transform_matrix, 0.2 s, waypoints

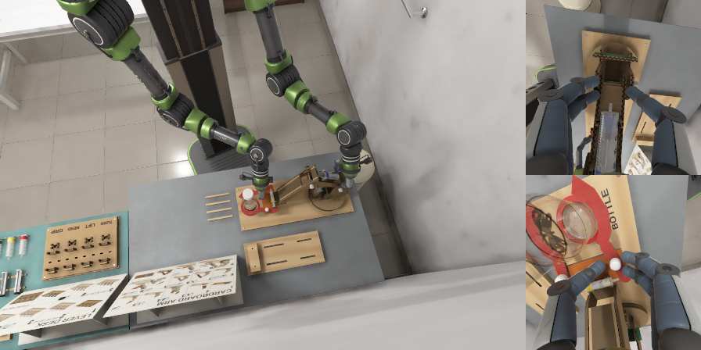R 502 37 898, 1 4 -100, -88 48 1, 22, tips 0 -20 145, 12 19 147, -12 19 147. L 626 321 1002, -1 0 -100, 97 -24 -1, 38, tips 0 28 145, 12 -27 146, -12 -26 146. Base. Camera 879 -124 2096, -34 15 -93, 43 90 -1
right matrix: -0.478 -0.878 0.009 0.502 -0.878 0.478 0.037 0.037 -0.037 0.009 -0.999 0.898; gripper: 0.022; thumb: 0.000 -0.020 0.145; index: 0.012 0.019 0.147; middle: -0.012 0.019 0.147
left matrix: 0.241 0.970 -0.006 0.626 0.970 -0.241 -0.001 0.321 -0.002 -0.006 -1.000 1.002; gripper: 0.038; thumb: 0.000 0.028 0.145; index: 0.012 -0.027 0.146; middle: -0.012 -0.026 0.146
base: 0.000 0.000 0.000

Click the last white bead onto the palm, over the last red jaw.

right matrix: -0.481 -0.876 0.008 0.502 -0.876 0.481 0.039 0.038 -0.038 0.012 -0.999 0.898; gripper: 0.023; thumb: 0.000 -0.021 0.145
left matrix: 0.249 0.968 -0.004 0.625 0.968 -0.249 -0.003 0.321 -0.004 -0.003 -1.000 0.999; gripper: 0.039; index: 0.012 -0.029 0.146; middle: -0.012 -0.026 0.147
